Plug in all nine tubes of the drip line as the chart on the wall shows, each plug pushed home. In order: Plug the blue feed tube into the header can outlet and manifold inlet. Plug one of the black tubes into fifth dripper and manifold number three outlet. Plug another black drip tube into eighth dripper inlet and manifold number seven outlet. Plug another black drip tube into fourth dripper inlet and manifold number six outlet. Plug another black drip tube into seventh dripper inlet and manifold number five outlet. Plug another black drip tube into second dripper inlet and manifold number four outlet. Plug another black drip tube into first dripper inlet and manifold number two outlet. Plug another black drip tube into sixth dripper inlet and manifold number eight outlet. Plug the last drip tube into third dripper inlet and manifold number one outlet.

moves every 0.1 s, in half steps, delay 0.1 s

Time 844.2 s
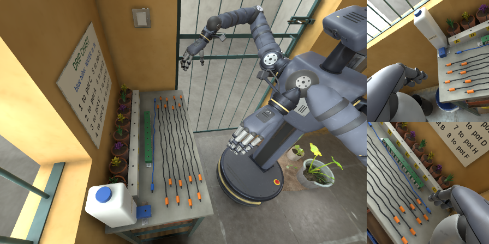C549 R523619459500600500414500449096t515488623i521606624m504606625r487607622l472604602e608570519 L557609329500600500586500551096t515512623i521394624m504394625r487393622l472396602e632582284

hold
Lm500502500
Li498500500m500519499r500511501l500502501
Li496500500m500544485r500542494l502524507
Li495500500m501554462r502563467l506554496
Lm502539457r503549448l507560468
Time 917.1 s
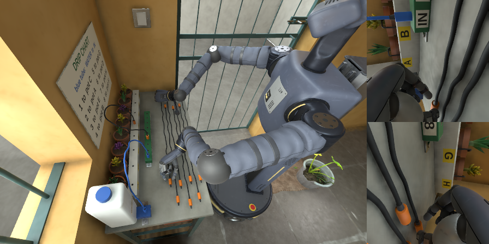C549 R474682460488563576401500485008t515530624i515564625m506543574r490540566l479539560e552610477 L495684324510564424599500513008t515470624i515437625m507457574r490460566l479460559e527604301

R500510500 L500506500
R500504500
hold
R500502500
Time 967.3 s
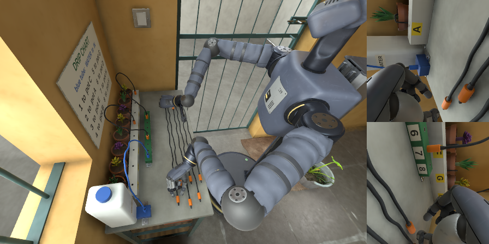C549 R483677439487568572401498485008t515530624i516563625m506544574r490540566l478539559e545595466 L504677306511568428599500516009t515470625i515435626m506456575r490460566l479461560e540603275

R500504500 L501506502492500499500
R500500500502498499500
R501500502
hold
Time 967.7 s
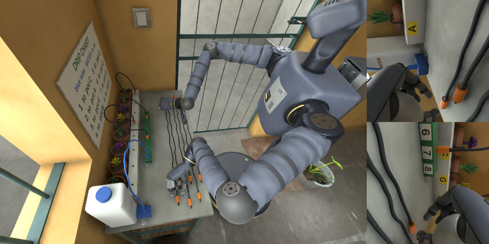C549 R483678439487564576402500483008t515530624i516563625m506544574r490540566l478539559e544598464 L505678306512564424599500516009t515470625i515435626m506456575r490460566l479461560e538605279

L500500500
hold
R500508507500496500500e504512509 L500502500
R499520516500490500500e514524530 L500506500
R497524517500490500500e512526524 L501510502
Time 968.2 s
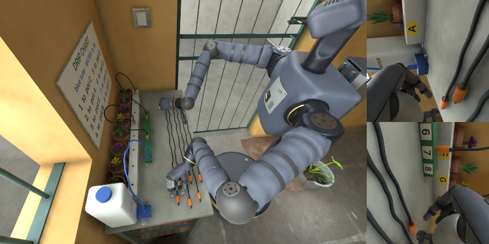C549 R483678439486564576402500482008t515530624i516563625m506544574r490540566l478539559e545599465 L505678306512564424599500516009t515470625i515435626m506456575r490460566l479461560e538605279

R495520506 L501510502
R489510498 L499510498
R487506495 L500512497500498500500
R489504495 L500514500
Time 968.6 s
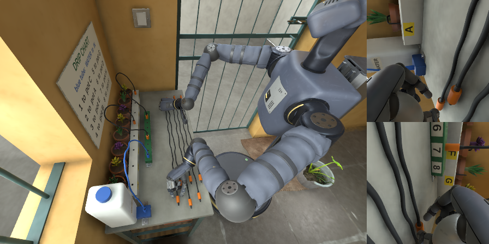C549 R482683442483564575403500477008t515530624i516563625m506544574r490540566l478539559e546603467 L505680306512564424599500516009t515470625i515435626m506456575r490460566l479461560e538606279

R497508500 L498518501
R500508500 L500516500
R500506500 L502512499
hold
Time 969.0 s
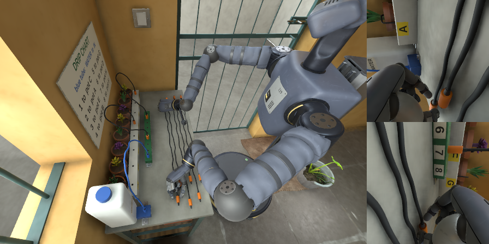C549 R480685441483564575403500477008t515530624i516563625m506544574r490540566l478539559e546604466 L504684306513564424599500517009t515470625i515435626m506456575r490460566l479461560e538608281

Rt501504499i500498499 L500502500
Rt502514496i502488496m500500497r500500497l501500498
Rt502522492i503480493 Li500500499
Rt503522491i504479492m500500497r500500497l501500497 Lt501500500i500501500
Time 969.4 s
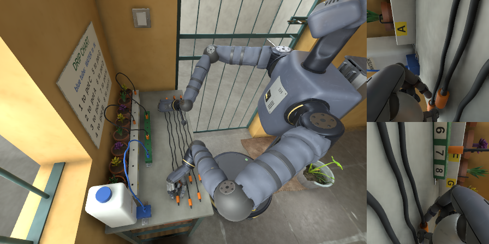C549 R480685441482564575403500477002t515534623i516560624m506544574r490540565l479539559e546604466 L504685306513564424599500517009t514470624i515435626m506456575r490460566l479461560e538609281

Rt502513496i502488496m500500497r500500497 Lt501498500i501503500
Rt501509497i500491497m500500497r500500497l501500498 Lt501495500i501505500
Rt502513496i499487495m500500497r500500497l500500498 Li501507500
Rt503516494i502484494m500500497r500500497l500500498 L500502500t500495500i501507500
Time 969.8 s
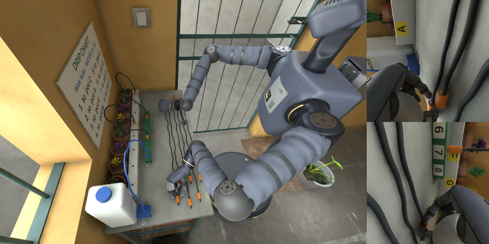C549 R480684441482564575403500477001t515536623i517559624m506544569r490540562l479539556e546604466 L504685306512564424599500517007t515468624i515436626m506456575r490460566l479461560e538609281

Rt503520492i503482492m500500497l500500498 Lt500495500i501508499
Rt504523490i504479490m500500497r500501497l500501498 Lt500499500i501509499
Rt504523490i504478490m500500497l500501498 Lt501492497i502514496m500500499l500500499
Rt504517494i503485494 Lt502480492i504524490m500500497r500500497l501500497
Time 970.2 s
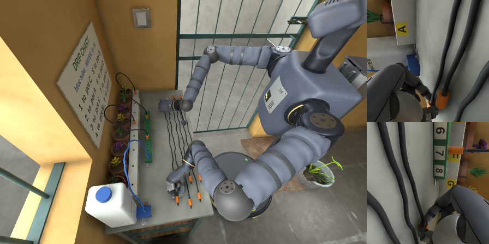C549 R480685441482564575403500477000t515536623i516559624m506544566r491540558l479540553e546604466 L504685306512564424599501516002t515465625i515439627m506456575r490460566l479461560e538609281

Rt504519492i504482492m500501498r499501499l500501499 Lt504469485i506532483
Rt504522491i504479491 Lm500500497r500500497l501499497
Rt504524489i503478489r499502499l500501499 Li506532484m500500497r500500497l501500497
Lt504471487i506533483m500500497l500500498
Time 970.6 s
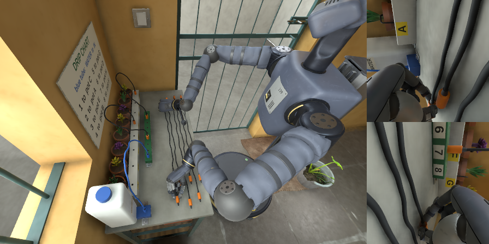C549 R480684441482563575403500477001t515536623i518559624m506545563r490541557l478541551e546604466 L504684306512564424599501517000t515463624i516441626m506456571r490460563l479461557e538609281

Rt504526489i504476489 Lm500500497r500500497l500500498
Lt504474489i506530486
Lt501488496i502514495m500500499r500500499
Lt500501500i500499500m500500502r500500502l500500501
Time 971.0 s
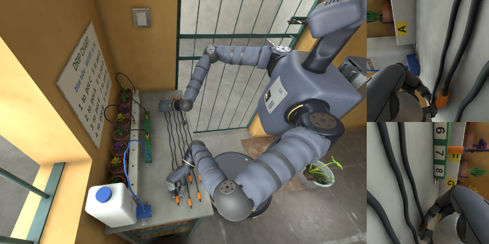C549 R480685441482564575403500477000t514537623i516559624m506545563r490543556l478542551e546604466 L504685306512564424599501517000t515463624i516441626m506456568r490460559l479460554e538609281

Lt500501500i500498500
R498502501t505524490 Lt500502500i500497500m500500501r500500501
Rt504516494i503483493 Lt501503500i500496500
Rt504514495i503485495 Lt501504500i500494500m500500501r500500502l500500502
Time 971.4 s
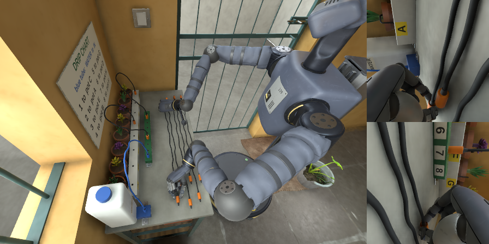C549 R480685441482564575403500477000t514537623i516559624m506545563r490543556l478542551e546604466 L505685306512564424599501517003t514466624i515440626m507456570r490460561l479460555e538609281

Rt504518493i503482493 Lt500504500i499495500m500500502l501501502
Rt504521491i503479491 Lt500502500i499495500r500500502l501501502
Rt504524490i504477489 Lm500500502r500500502l500500502
Rt505526489i505475488 Li500498499m500500502r500500502l500500502
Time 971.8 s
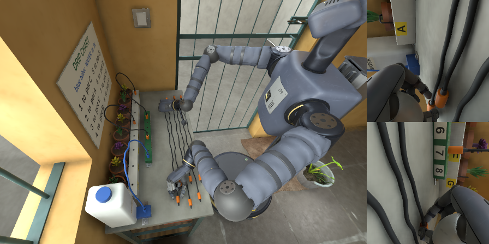C549 R480685441482564575403500477001t515536623i516559624m506545563r490543556l478542551e546604466 L505685306512564424599500517009t515470624i515436626m507456571r490460563l479461557e538609281

L500492500
L500480500t501500500m500501502r500500502l500500501
L498470501t501492498i501506499m500501500r500499501e498476494
L500468500t500499500i500498501m500500501e500478493
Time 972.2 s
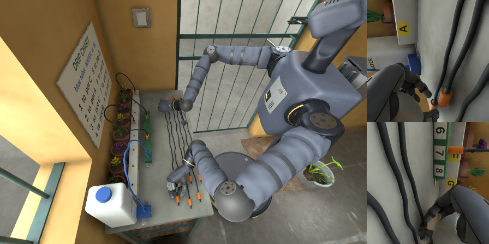C549 R480685441482564575403500477000t515536623i516558624m506545563r490543556l478542551e546604466 L505683306512564424599500516010t515470624i515434625m507456574r491460565l479461559e538608280

L500478500t500497499i500501500
Lt501488496i502512496m500500498r499500498l500499498
Lt500502500i500501500m499500500r499500500l501500500
L498500501t501494498i501507498m500500499r500500499l500500499
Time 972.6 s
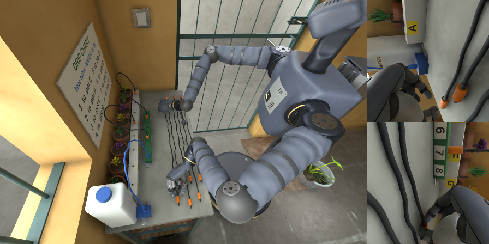C549 R480685441482564575403500477000t515536623i516558624m506545563r490543556l478542551e546604466 L505678306512564424599500516001t515464622i516439624m507456574r490459565l479461559e538605279

Lt499509503i498493503r500500501l500500501
Lt500499500i500501500m500501500
Lt499507502i499495502m500500501
L498500501
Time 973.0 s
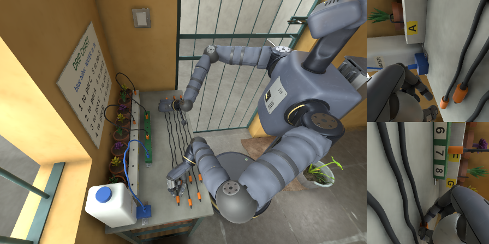C549 R480685441482564575403500477000t515536623i516558624m506545563r490543556l478542551e546604466 L505678306513564424599500517002t515465623i516439625m507456573r490460565l478461559e538605279

hold
hold
L500514500
L500526500500502500500
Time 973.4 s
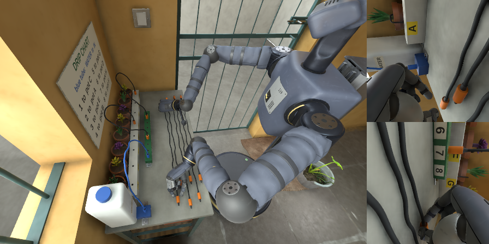C549 R480685441482564575403500477000t515536623i516558624m506545563r490543556l478542551e546604466 L504678306513564424599500517008t515469624i515437626m507456574r490460566l478461559e538605279

L500528500
L500524500
L500516500
L500510500
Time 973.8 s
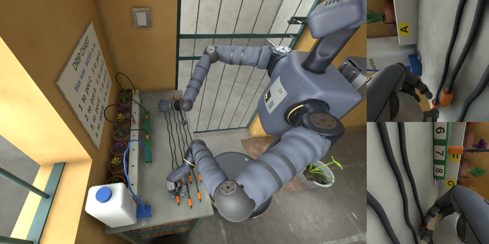C549 R480685441482564575403500477000t515536623i516558624m506545563r490543556l478542551e546604466 L505684306512564424599500516008t515470624i515437626m507456574r490460566l478461559e538608280

hold
hold
Lt501496500i501505500
Lt501495500i501506500
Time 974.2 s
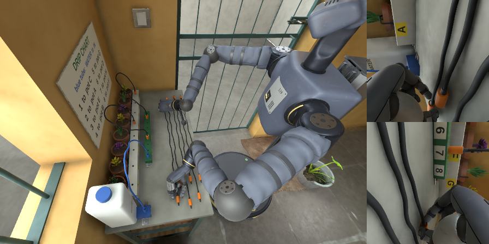C549 R480685441482564575403500477000t515536623i516559624m506545563r490543556l478542551e546604466 L505685306512564424599501516008t515469624i515437626m507456574r490460566l478461559e538609281

Lt500495500i501507499
Lt500495500i501509499
Lt500495498i501509497
Lt502484494i503519493m500500498r500500498l501500498
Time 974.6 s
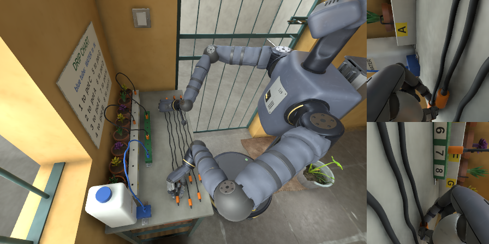C549 R480685441482564575403500477000t515536623i516559624m506545563r490543556l478542551e546604466 L504685306512564424599501516002t515466625i515440627m507456574r490460566l478461559e538608281

L500504500t504473488i506528486m500500497r500500497
Lt504470486i506530485m500500497r500500497l501500497
Li506530485m500500497r500500497
Lt504471487m500500497r500500497l501500498
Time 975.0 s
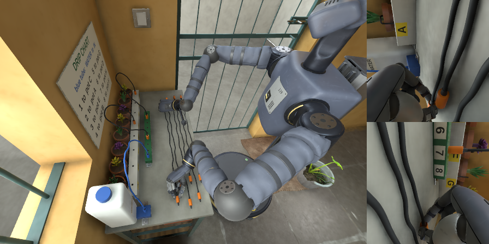C549 R480685441482564575403500477000t515536623i516559624m506545563r490543556l478542551e546604466 L504685306512564424599501516000t515464624i516442626m507456571r490460563l479461557e538609281

Lm500500497r500500497l500500498
Lm500500497r500500497l500500498
hold
R498500501497500500500 L501500502502500499500m500500497r500499497l500499498
R498490501490500500500 L501490502510500500500
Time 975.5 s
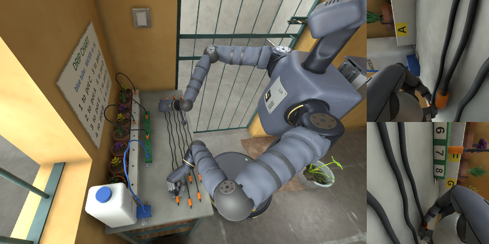C549 R480685441482564575403500477000t515536623i516559624m506545563r490543556l478542551e546604466 L504685306512564424599501516000t515464624i516442626m507456567r490460559l479461554e538609281

R500478503480502497500 L500478500518498502500m500500497l500499498
R506466505472506495500t504518493i503482493 L506466501527496503500t503478491i504523490r500499499
R514460510467508494500t503510497i502490497r500501499 L512462504532496507500t503486495i503515494m500499498r500499499l500499499e533470453
R516462513465508495500t503509497 L516464508533496509500t503487496i502515495e536470450
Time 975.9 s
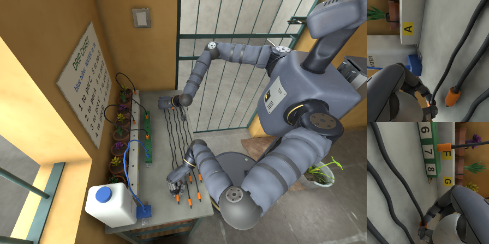C549 R481681441486574566402499479000t516536623i516559624m506545563r490543556l478542551e548601472 L505681306512573433599500517000t515464624i516442626m507456564r490459557l478459551e541605275

R518468515464510494500t501510497 L517468510533496506500r499499499
R517472517464510494500e538480557 L518472512533496506500
R520474518464510494500e538480554 L518474512533494509500
R523476518463510497500e544486555 L521476512533494509500
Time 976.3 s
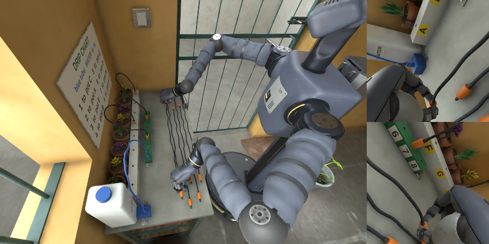C549 R485674443493589545401499486001t517535624i516559625m506545563r490543555l478542551e556596485 L508674309509588454598500520002t515465624i516442626m507455563r490458556l478458551e550600265

R524476517463510497500t500511497i501488496 L522476511533494509500t502484495i502516494r500499500
R525472514464510498500 L521472512532490514500t502485495i502514494
R528476512464510498500 L524476513530488515500
R525472512463510499500 L519472513530488515500
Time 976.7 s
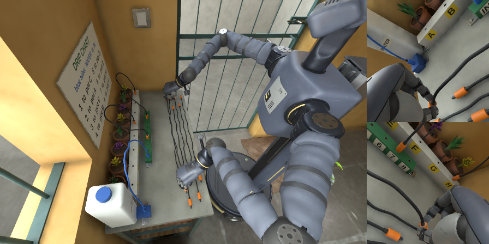C549 R490669446497598519400499494001t516535624i516559625m506545562r490543555l478542551e566594496 L513669313503597477597503526002t515465624i516442626m507455563r490457556l478458551e560598257

R524470510463508499500 L512470516532488514500
R521468509462506498500 L503466525534490513500
R516466508463506497500 L495464535532490511500
R511464509464506494500 L485462545532490511500
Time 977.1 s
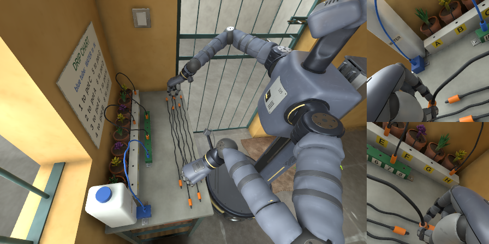C549 R495662447499600491400499501001t516535624i516559625m506545562r490543555l478542551e577594506 L515662318493600501593506535002t515465624i516442626m507455563r490457556l478458551e568597252

R507462507464504494500e535488522 L475460555534490510500
R502460506464502494500 L467458567532492507500
R497458502467502494500 L459458578529492506500
R492458489465502493500 L451460579531492505500e444496535
